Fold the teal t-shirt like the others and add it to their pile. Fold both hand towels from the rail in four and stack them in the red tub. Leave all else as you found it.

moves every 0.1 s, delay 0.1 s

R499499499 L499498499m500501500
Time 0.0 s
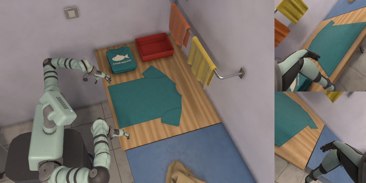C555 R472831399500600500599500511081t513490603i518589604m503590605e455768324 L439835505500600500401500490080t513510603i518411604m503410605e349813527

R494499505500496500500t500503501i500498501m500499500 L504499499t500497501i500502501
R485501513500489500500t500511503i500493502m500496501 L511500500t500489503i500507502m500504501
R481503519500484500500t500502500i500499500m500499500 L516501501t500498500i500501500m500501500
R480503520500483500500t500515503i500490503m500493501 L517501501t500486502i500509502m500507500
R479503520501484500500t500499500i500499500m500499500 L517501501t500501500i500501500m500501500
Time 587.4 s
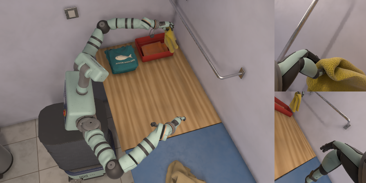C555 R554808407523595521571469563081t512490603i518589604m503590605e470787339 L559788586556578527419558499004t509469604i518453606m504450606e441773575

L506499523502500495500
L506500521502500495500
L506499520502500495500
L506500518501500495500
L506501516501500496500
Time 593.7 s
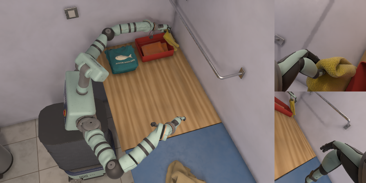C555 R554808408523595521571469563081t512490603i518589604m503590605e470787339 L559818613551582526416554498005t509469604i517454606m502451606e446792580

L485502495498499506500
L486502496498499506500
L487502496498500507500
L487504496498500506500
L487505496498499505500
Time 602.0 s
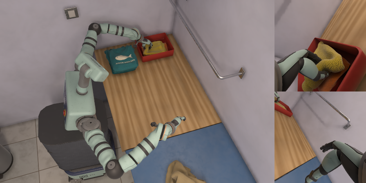C555 R554808408523595521571469563081t512490603i518589604m503590605e470787339 L520851602506599512401507491024t514480605i518443605m504443605e423788587

L498485499t499505500i500493500m500493500
L497484498t499501500i500498500m500498500
L497483498t499506500i500494500m500494500
L497482499t500501500i500499500m500499500
L497482499t500505500i500495500m500495500
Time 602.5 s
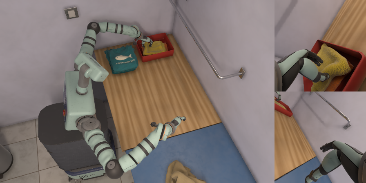C555 R554808407523595521571469563081t512490603i518589604m503590605e470787339 L519843602506599512401507491035t513484605i518437606m504437605e422786587

L498484499i500497500m500497500
L499489499
hold
hold
hold
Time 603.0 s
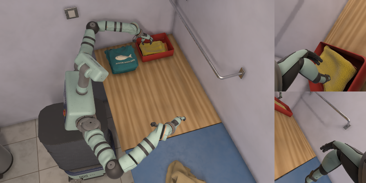C555 R554808407523595521571469563081t512490603i518589604m503590605e470787339 L519837602506599512401507491044t513489605i518433606m503433605e420785587

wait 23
L499497500
L499490499t500502500i500498500m500498500
L499483498500500499500
L499480496t500503500i500497500m500497500
L499480495500500498500
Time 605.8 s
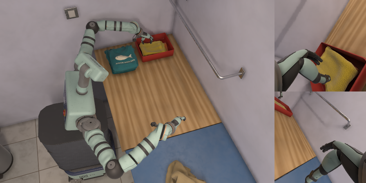C555 R554808408523595521571469563081t512490603i518589604m503590605e470787339 L519834602506599512401508491046t513490605i518431606m503431605e420784587

L500481494t500503500i500497500m500496500
L500481493500500499500m500498500
L500481491500500498500t500504500i500496500m500496500
L500482491m500498500
L500483490500500499500t500504500i500496500m500496500
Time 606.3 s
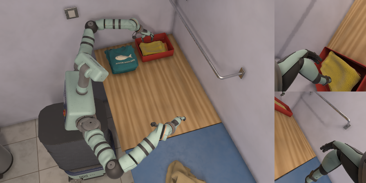C555 R554808407523595521571469563081t512490603i518589604m503590605e470787339 L519824598509599512401511491053t513493605i518428606m503428605e418783587

L501483488500501498500
L501482484t500504500i500497500m500496500
L500482480500502499500i500497500
L500483475500503499500t500504500i500497500m500497500
L501483470499503498500t500503500i500497500m500497500
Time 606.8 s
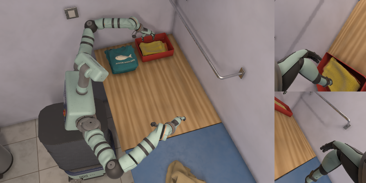C555 R554808408523595521571469563081t512490603i518589604m503590605e470787339 L520815590512599512401513493063t513498605i518423606m503423605e418781586

L501484467499503498500t500503500i500497500m500497500e505492496
L500485465500503499500t500503500i500497500m500496500
L500486465500502499500t500503500i500497500
L500489464499502499500t500503500i500497500m500497500
L499492465499503499500m500498500
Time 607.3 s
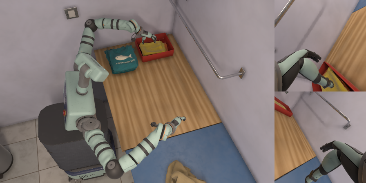C555 R554808407523595521571469563081t512490603i518589604m503590605e470787339 L521807572515598511401516498073t512503605i518418606m503418605e419777584

L499493466499503499500t500503500i500497500m500497500
L499494465499503499500
L499495464499503499500t500503500i500498500m500497500
L499496463499504499500e511490493
L498496463499504499500t500502500i499498500m500497500
